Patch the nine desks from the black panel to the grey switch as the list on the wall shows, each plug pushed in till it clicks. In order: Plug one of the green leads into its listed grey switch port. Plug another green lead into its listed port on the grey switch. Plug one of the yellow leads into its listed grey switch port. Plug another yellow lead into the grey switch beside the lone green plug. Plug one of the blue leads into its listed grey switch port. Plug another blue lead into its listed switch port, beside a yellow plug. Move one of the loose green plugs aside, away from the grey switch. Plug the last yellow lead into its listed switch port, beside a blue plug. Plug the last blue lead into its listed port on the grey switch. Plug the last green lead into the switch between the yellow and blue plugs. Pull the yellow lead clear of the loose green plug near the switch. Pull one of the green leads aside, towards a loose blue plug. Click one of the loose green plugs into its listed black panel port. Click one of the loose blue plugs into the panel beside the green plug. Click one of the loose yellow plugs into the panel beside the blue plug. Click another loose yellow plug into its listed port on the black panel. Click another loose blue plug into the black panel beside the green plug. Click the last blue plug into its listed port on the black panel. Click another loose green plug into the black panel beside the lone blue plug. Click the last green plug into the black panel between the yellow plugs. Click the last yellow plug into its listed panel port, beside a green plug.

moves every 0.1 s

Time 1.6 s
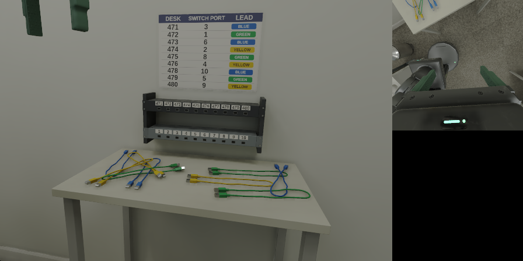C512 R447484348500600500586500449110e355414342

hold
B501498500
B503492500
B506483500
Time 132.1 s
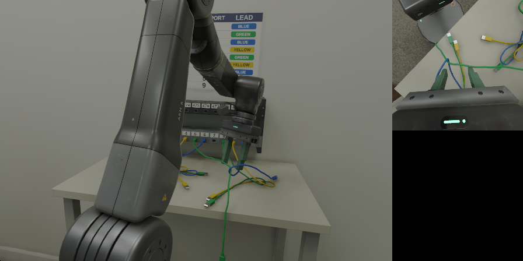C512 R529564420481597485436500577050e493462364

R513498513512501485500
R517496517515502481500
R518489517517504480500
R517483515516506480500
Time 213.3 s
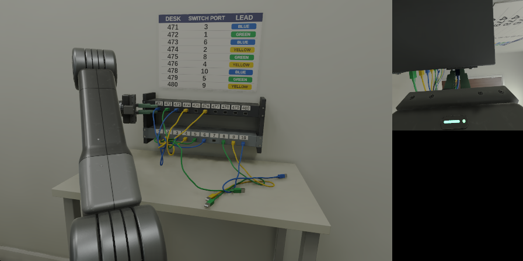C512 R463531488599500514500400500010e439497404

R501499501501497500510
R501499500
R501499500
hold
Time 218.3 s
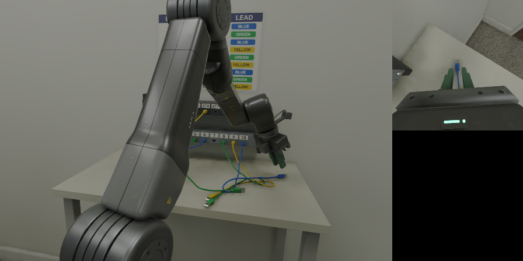C512 R575572447544587523546500411020e502469375

hold
R502503501500500499500
R504507503501500498500
R505513504501501498500
R505517504501502498500
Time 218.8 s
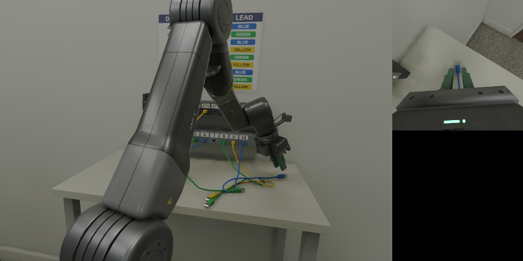C512 R577575448546586523545500411020e503471378

R503518502501501498500
R501516500
R501510500
R500506500
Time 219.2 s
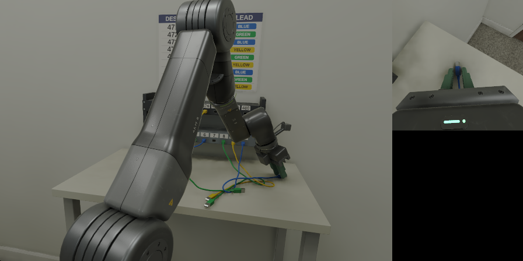C512 R578582449548585523544500410020e506474381

hold
R499500499
hold
R500499499500500500480
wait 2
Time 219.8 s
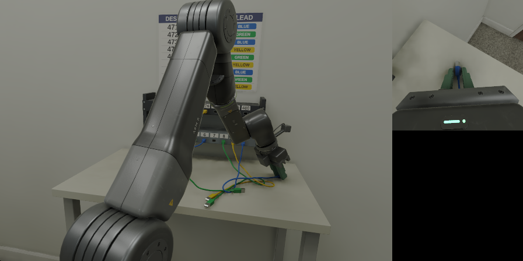C512 R578583449548585523544500410020e506474382

hold
hold
hold
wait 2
R498495499501500500500
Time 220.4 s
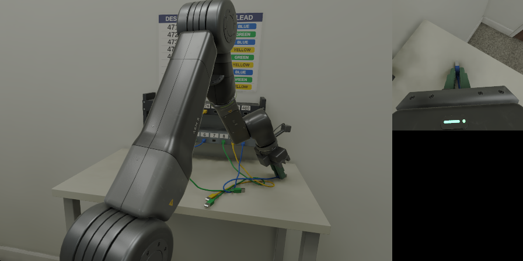C512 R578583449548585523544500410010e506474382

R497489498502499501500
R493479497504496502500
R489472496506493503500
R487471496508492505500
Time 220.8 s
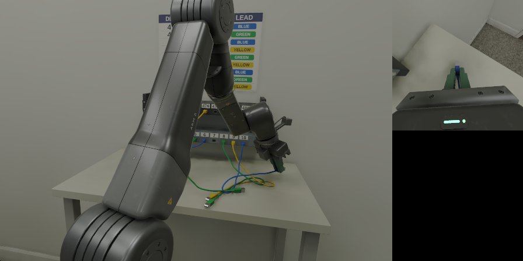C512 R575575448544584531549506413010e503469375

R486474497509491506500
R486476497508491506500
R485476497508490507500
R484476497510489509500
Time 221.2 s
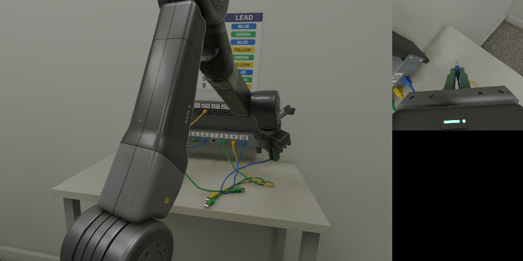C512 R569564447531583547559522423010e499463364

R482476498511488510500
R480475498511488510500
R478474498511487512500
R472471499514484518500
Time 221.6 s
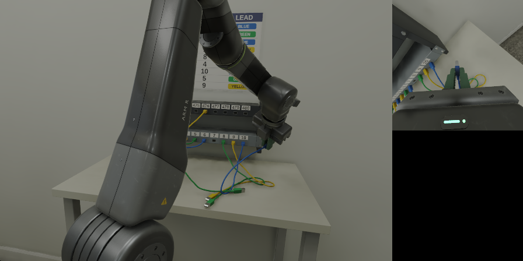C512 R561553447508576564567544440010e497460355

R465467502517481525500
R462467505518481529500
R462471507518482531500
R463474508516482533500
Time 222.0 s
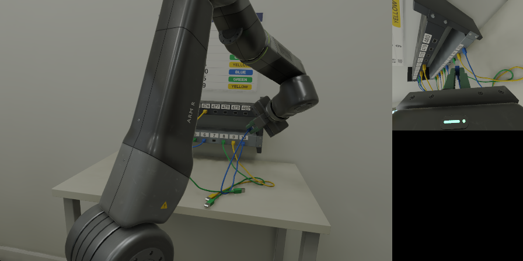C512 R545540449463550578553581473010e504461353

R466476509513483532500
R474483510508487525500
R481489509505492518500
R483492509504493515500
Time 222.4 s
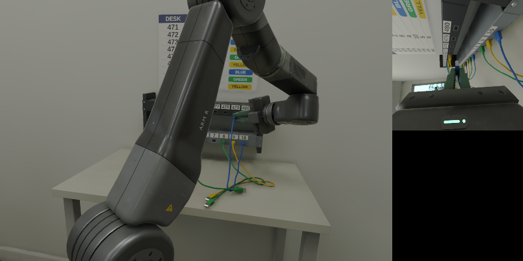C512 R534532454435519573522597494010e513466360

R484492511503494514500
R485495519502494513500
R486498525502495511500
R492502526502497507500
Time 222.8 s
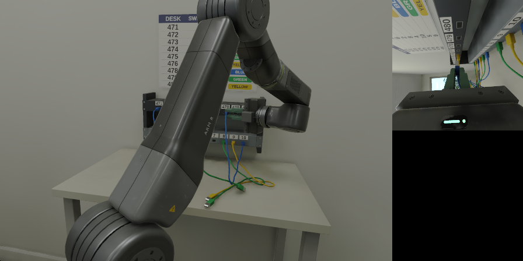C512 R528530462426503568503600499010e517471368

R498504522501498504500
R501504515
R501503509
hold
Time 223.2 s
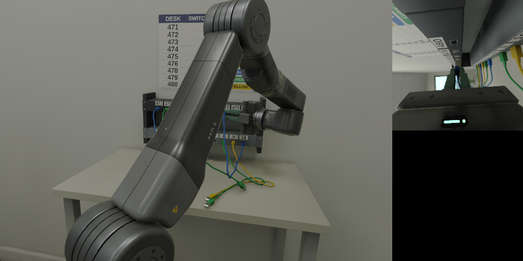C512 R528531469425500566500600500010e520476374

hold
hold
hold
hold
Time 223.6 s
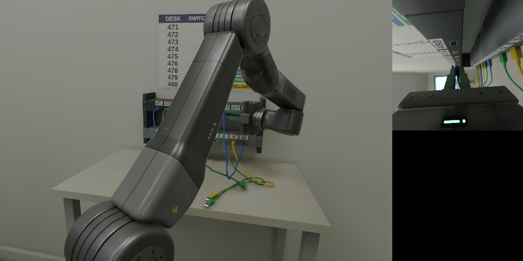C512 R528531470425500566500600500010e520476374

hold
hold
hold
R499500502
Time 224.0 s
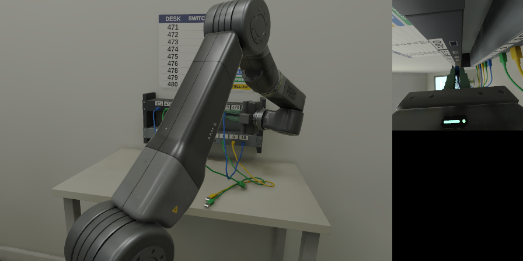C512 R528531470425500566500600500010e520476374

R499500504500499499500
R500500504
R500500504
R500499504
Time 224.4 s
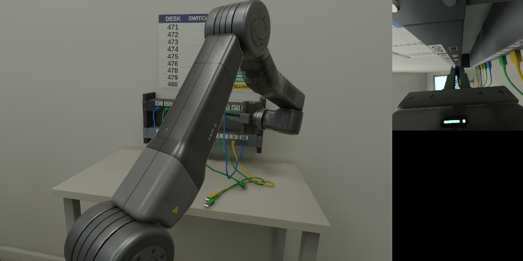C512 R528532472425500566500600500010e520477376

R500499504
R500499504
R500500504
R500500505
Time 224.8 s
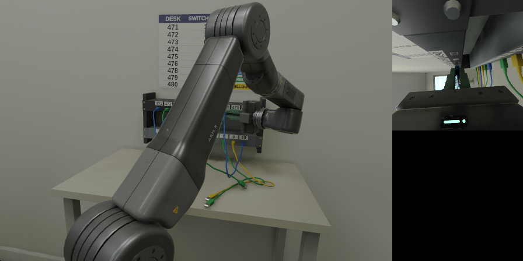C512 R528532473424500565501600500010e521478377

R500500506
R500500506
R500500507
R501500509
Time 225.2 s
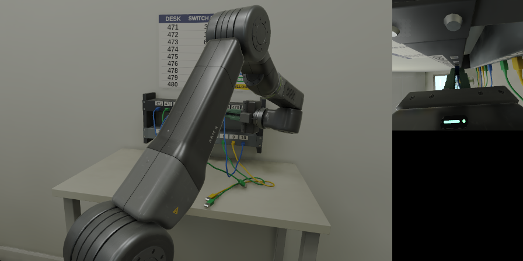C512 R529532474424500564501600500010e521479378

R501500510
R501500511
R501500513500503500500
R501500512
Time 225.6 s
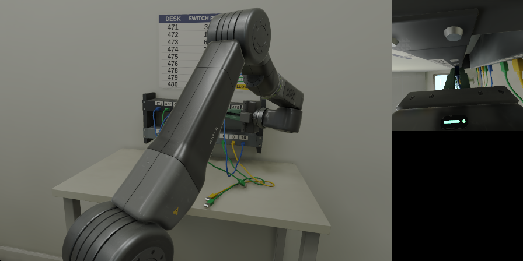C512 R529532475423500564500600500010e522480379

hold
R501500511
hold
hold
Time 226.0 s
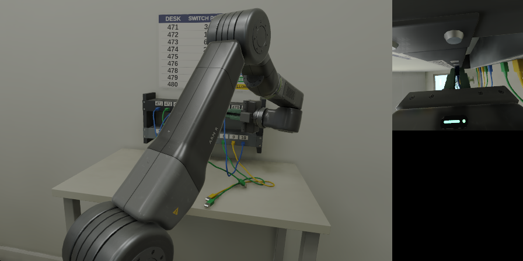C512 R529532475423500564500600500010e522480379

R500500506
R499500502501503500510
R499500501
hold
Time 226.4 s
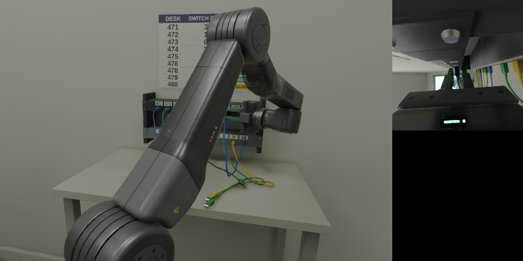C512 R529532476424500565500600500020e521479378

R499499499
hold
hold
hold
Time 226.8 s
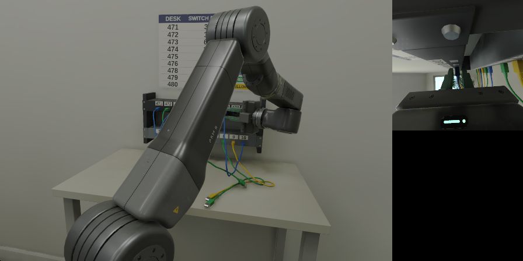C512 R529532476425500566500600500020e521479378

hold
R501499496
R502499492
R505499486
R507500480499501498500
